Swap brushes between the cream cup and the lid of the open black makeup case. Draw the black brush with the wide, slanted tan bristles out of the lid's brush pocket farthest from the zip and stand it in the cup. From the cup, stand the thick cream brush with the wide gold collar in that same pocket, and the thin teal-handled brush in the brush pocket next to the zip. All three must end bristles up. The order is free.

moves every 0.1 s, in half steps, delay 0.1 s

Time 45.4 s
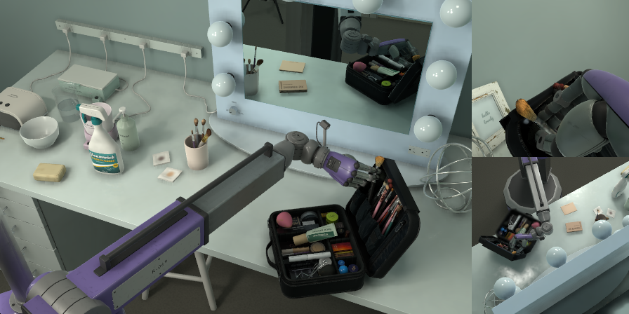C542 R582763527590543505522464409009t515534622i524558622m506558623r492531578l482532570e513752529

Rt501509497i499495499m500496498r500499496l501499497
Rt501511496i499494499m500495498r500499496l502499496
Rr500499496l502499496
Rt501510496i499493498m499494498r500499496l502500496
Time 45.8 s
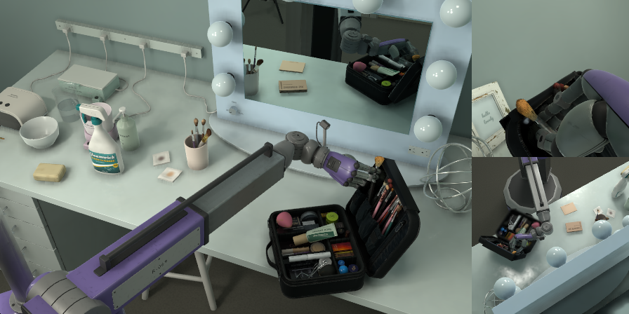C542 R582763527590543505522464409006t515536621i523557622m506558622r492530575l483531567e513752529

Rr500499496l501499496
Rr500499496l501499496
Rr500499496l500499496
Rm500495498r500499496
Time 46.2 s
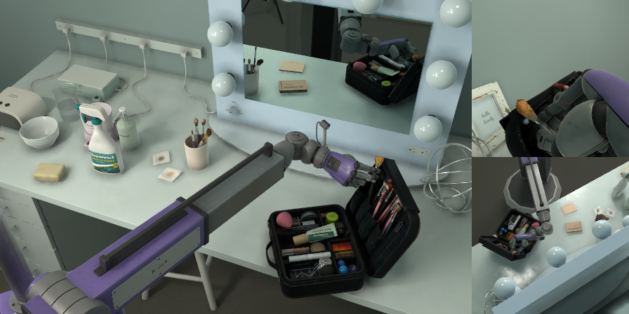C542 R582763527590543505522464409006t515536621i524557622m506557623r492529571l484530561e513752529

R500496498r500499496l500500498
R500492500r500499496
R500488502502500498500
R499482504503498493500r500500497l500501499
